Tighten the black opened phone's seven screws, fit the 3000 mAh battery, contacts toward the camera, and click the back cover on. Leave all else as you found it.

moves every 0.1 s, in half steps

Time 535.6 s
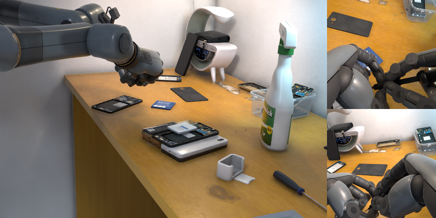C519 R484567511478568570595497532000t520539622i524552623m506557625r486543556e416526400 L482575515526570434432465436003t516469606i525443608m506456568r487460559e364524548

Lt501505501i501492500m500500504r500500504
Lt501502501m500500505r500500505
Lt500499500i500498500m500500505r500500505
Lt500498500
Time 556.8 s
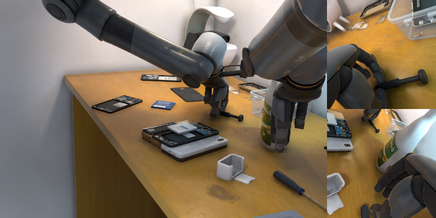C519 R553573427500600500523500597021t517528623i525566625m506566625r487540567e531487325 L537594516500600500471500404000t517466607i525445608m506455564r486457556e443519497

hold
hold
Lt502490496
Lt501495498i499505497
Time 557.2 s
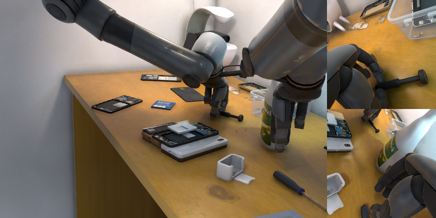C519 R553573427500600500523500597021t517528623i525566625m506566625r487540567e531487325 L537594516500600500471500404000t517466607i525445608m506455564r486457556e443519497

Lt501500500i500501500
Lt500501500i500499500
Lt500502500i500499500
Lt500502500i500498500
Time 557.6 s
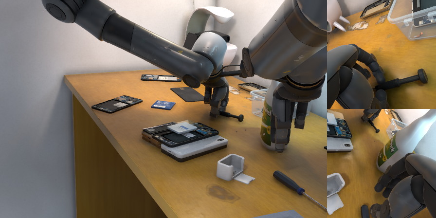C519 R553573427500600500523500597021t517528623i525566625m506566625r487540567e531487325 L537594516500600500471500404003t517468607i525443609m506455564r486457557e443519497

Lt500503500i500497500
Lt501508500i501489500m500501504r500501504
Lt501509501i501488500m500502507r500501505
Lt500505501i501489500m500502508r500501505
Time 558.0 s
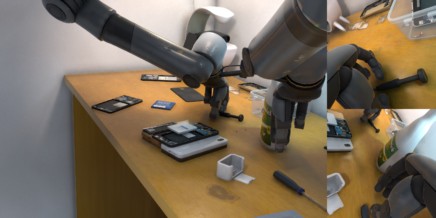C519 R553573427500600500523500597021t517528623i525566625m506566625r487540567e531487325 L537594516500600500471500404013t517475607i526434608m506456567r487458560e443519497

Lt500500501i501495500m500500506r500501505
Lt500499500i500501500m500499505r500501505
Lt500495499i499507499m500499501r500501502
Lt501491497i499511497m500500497r500500498
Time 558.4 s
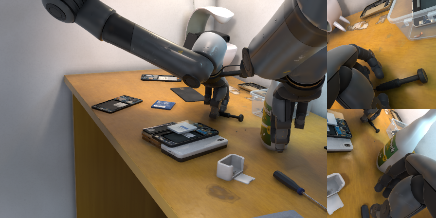C519 R553573427500600500523500597021t517528623i525566625m506566625r487540567e531487325 L537594516500600500471500404012t517473607i526434608m506456574r487460565e443519497

Lt501490497i499511496
L500496500t499504501i500496501m500500502r500500502
L500490500t499507502r500500504
L500482500
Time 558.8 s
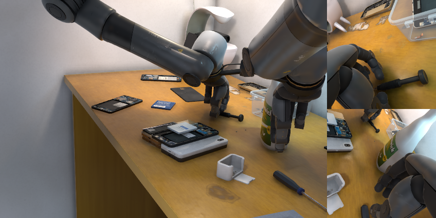C519 R553573427500600500523500597021t517528623i525566625m506566625r487540567e531487325 L537593516500600500471500404010t517472607i526435608m506456574r487460565e442519497

L500474500t500503501
L500464500
L498456500i500500501
L481446504500508500500
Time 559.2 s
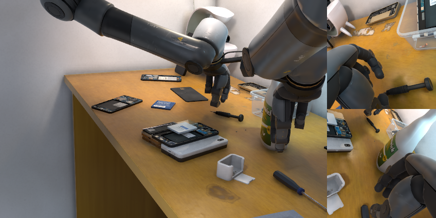C519 R553573427500600500523500597021t517528623i525566625m506566625r487540567e531487325 L536585516500600500470500404014t517475608i526432609m506456575r487459567e441518499

L450436513500518500500e430490553
L423438521500526500500
L407452521500530502500
L399470517500530502500
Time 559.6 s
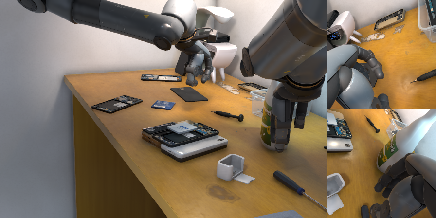C519 R553573427500600500523500597021t517528623i525566625m506566625r487540567e531487325 L520573520500600501453501412014t517475608i526432609m506456575r487459567e422515511

L395482516498528501500
L393490516498528501500e380454531
L393492518500528500500e382438527
L393494518500528500500
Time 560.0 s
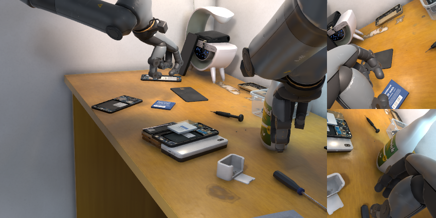C519 R553573427500600500523500597021t517528623i525566625m506566625r487540567e531487325 L497570523501600501435501424014t517475608i526432609m506456575r487459567e396506517

L393492518500528502500
L395492518500528502500
L397492519500528500500
L423494512498520500500
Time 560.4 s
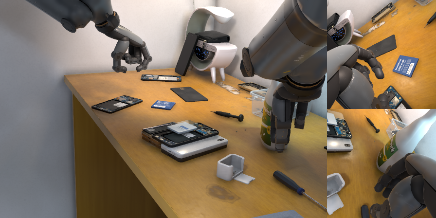C519 R553573427500600500523500597021t517528623i525566625m506566625r487540567e531487325 L475568527500600501421501439014t517475608i526432609m506456575r487459567e374487518

L464498506498508501500
L493500502
hold
L502500500500500500500
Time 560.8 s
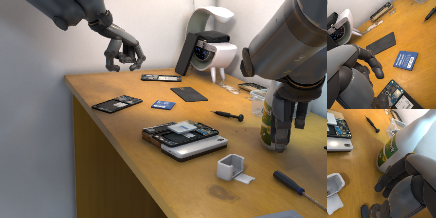C519 R554573427500600500523500597021t517528623i525566625m506566625r487540567e531487325 L473568527500600500420500440014t517475608i526432609m506456575r487459567e371482517

hold
B499500502
B494500513
B485500531
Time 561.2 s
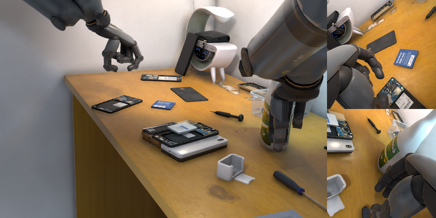C519 R553574428500600500522500598021t517528623i525566625m506566625r487540567e531487325 L471568527500600500421500439014t517475608i526432609m506456575r487459567e369482516

R498498500 L494498499 B477499549
B472499557
R494496501 B473499555
R498500500 B478499543
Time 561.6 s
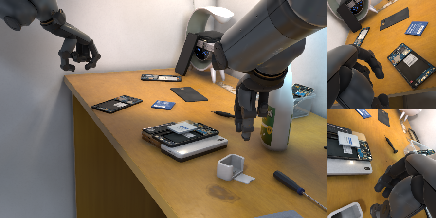C519 R538573439500600500504500600021t517528623i525566625m506566625r487540567e535487334 L440568522500600500432500426014t517475608i526432609m506456575r487459567e345482497

B487500525
hold
R506502501 L507502504
hold
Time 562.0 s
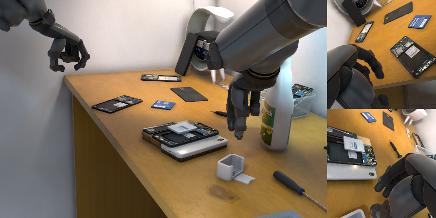C519 R537573440500600500502500600021t517528623i525566625m506566625r487540567e536487336 L437568522500600500434500425014t517475608i526432609m506456575r487459567e339482491

hold
hold
hold
hold
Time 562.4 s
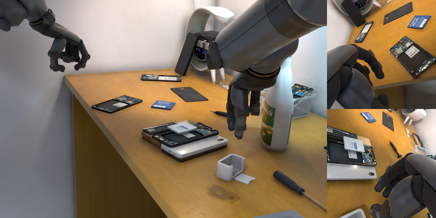C519 R536573440500600500502500600021t517528623i525566625m506566625r487540567e536487336 L436568521500600500434500425014t517475608i526432609m506456575r487459567e339482491

hold
R539506493500508500500 B500500500
R578512484500514500500
R595514482500516500500
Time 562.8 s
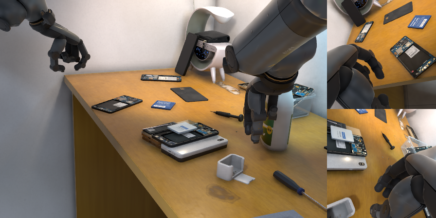C519 R547575438500600500509500600021t517528623i525566625m506566625r487540567e537485336 L436568521500600500434500425014t517475608i526432609m506456575r487459567e339482491

R596516484500518500500
R596516492500518500500m500499500
R594514502500518500500t500501500i500499500m500498500
R593512514500518498500t500504499i500498499m500498499
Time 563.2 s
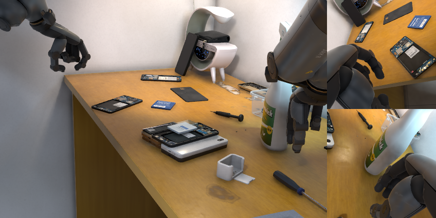C519 R567578437499600500522500598020t517529623i525565625m506564625r487540567e540484340 L436568521500600500434500425014t517475608i526432609m506456575r487459567e339482491

R593512524500518498500t500501500i500498500m500498500
R591512534500518500500t500503499i500498499m500498499
R585510539500516500500t501511497i500494499m500494498r500500498
R574510542500514498500t500500501i500499500m500500501r500500501
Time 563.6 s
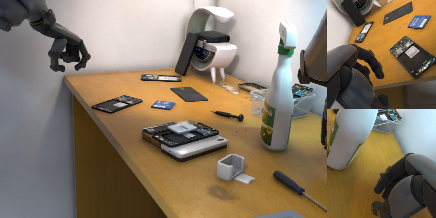C519 R586581444499600500534500594008t517536622i525561624m506560623r487540566e543489350 L437568521500600500434500425014t517475608i526432609m506456575r487459567e339482491

R564508542500512498500t500502500i500499500m500499500r500500499
R558506543500510498500t501509498i500496499m500495499r500500498
R552506541499508498500t500497501i500502501m500502501r500500501
R530504528m500503501r500500501
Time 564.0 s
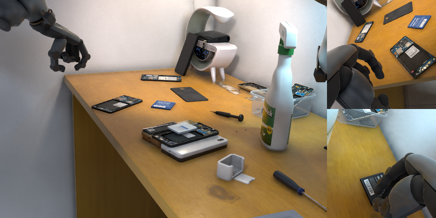C519 R597582452500600500540500592003t518539622i525559624m506558623r487540565e545495363 L436568521500600500434500425014t517475608i526432609m506456575r487459567e339482491

R510500511500502500500
hold
hold
R500500498
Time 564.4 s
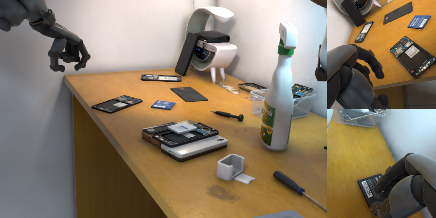C519 R598582454500600500540500591015t517531624i525563625m506563625r487540566e545495365 L436568521500600500434500425014t517475608i526432609m506456575r487459567e339482491

hold
R504504509500500498500
R510506525503500497500
R516508537503502495500
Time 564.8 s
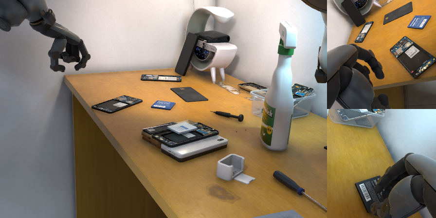C519 R600583456501600501540499591015t517531624i525563625m506563625r487540566e545497367 L436568521500600500434500425014t517475608i526432609m506456575r487459567e339482491

R517512539
R513516530501500496500
R507516520
R504514509
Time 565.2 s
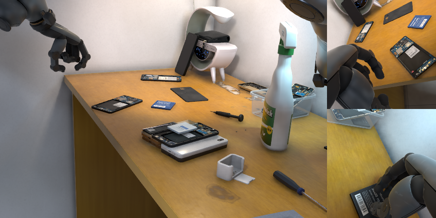C519 R602586463503600502541497591015t517531624i525563625m506563625r487540566e544500376 L436568522500600500434500425014t517475608i526432609m506456575r487459567e339482491

hold
hold
hold
R500502500
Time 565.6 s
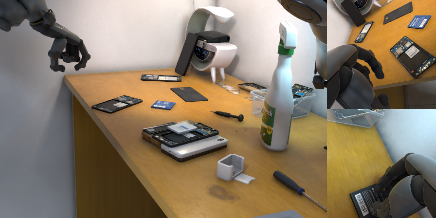C519 R603587463504600502541497591015t517531624i525563625m506563625r487540566e543500377 L436568521500600500434500425014t517475608i526432609m506456575r487459567e339482491

R500506500
R500510500
R500512500
R500500500
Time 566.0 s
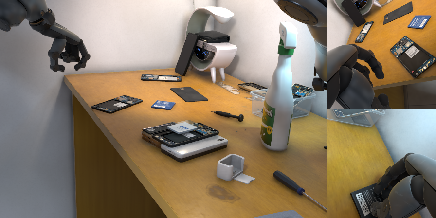C519 R603588463504600502541497591016t517531624i525563625m506563625r487540566e543501378 L436568521500600500434500425014t517475608i526432609m506456575r487459567e339482491

hold
hold
hold
hold
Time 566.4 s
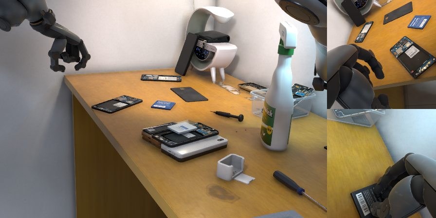C519 R603588463503600502541497591016t517531624i525563625m506563625r487540566e543501377 L436568521500600500434500425014t517475608i526432609m506456575r487459567e339482491

hold
hold
R500502500502502500500
hold
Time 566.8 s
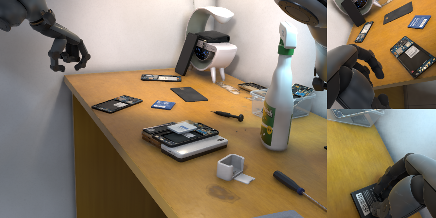C519 R603588463503600503542496591016t517531624i525563625m506563625r487540566e543501377 L436568521500600500434500425014t517475608i526432609m506456575r487459567e339482491

R500504500
hold
R499506498
R495506495
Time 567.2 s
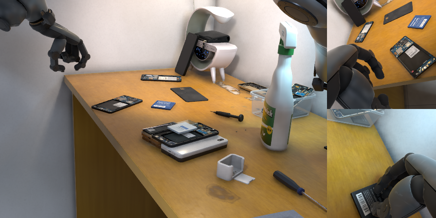C519 R603588463503600503542496591015t517531624i525563625m506563625r487540566e543501377 L436568521500600500434500425014t517475608i526432609m506456575r487459567e339482491

R494506490
R491506487t500499500
R488506483500502502500
R484506480t500497500
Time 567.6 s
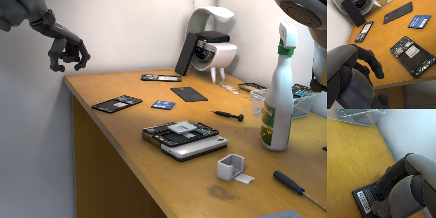C519 R601589460503600503542496591013t517533623i525563625m506563625r487540566e543501374 L436568521500600500434500425014t517475608i526432609m506456575r487459567e339482491

R484506480t500496501
R485506478t500495501
R485506478500502500500
R483506477t500495501
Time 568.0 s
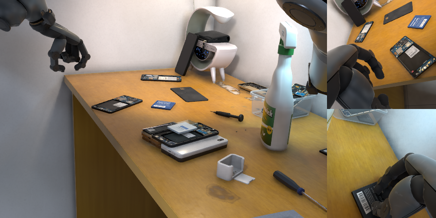C519 R597589456503600503543496590014t517533623i525563625m506563625r487540566e542501368 L436568521500600500434500425014t517475608i526432609m506456575r487459567e339482491

R487506485t500495501
R494508492t500495502
Rt500495502
hold
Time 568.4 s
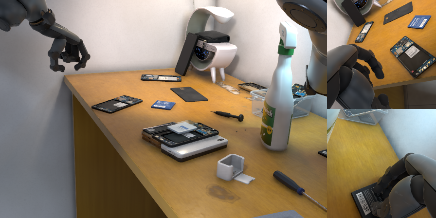C519 R596588455503600503543496590014t517532624i525563625m506563625r487540566e542501366 L436568521500600500434500425014t517475608i526432609m506456575r487459567e339482491

R499508496t500494501
R494508490
R485508484498502501500
R476508478495504503500
